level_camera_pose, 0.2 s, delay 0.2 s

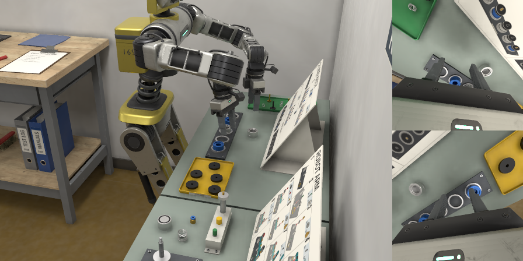R 107 741 1352, 15 98 -11, -59 0 -81, 52. L 221 739 1548, 0 100 0, 18 0 -98, 60. Base. Camera 821, -1 48 87, 100 1 0
R527685588515598489441500419052 L555685637500600500518500402060 B500500500

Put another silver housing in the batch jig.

R527684564510599493446499416052 L553687614500600500525500403060
